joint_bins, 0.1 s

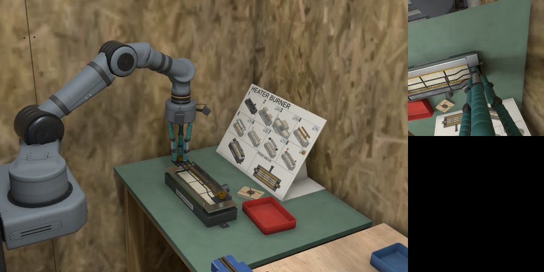R joints -76 66 51 66 -21 75 139, 560 228 100, 0 0 -100, -49 87 0, 25. Torso joints 796. Base. Camera -110 -1090 826, 46 79 -40, 87 -49 3

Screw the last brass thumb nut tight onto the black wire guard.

128 128 129 126 127 130 152 31 128 128 128 128
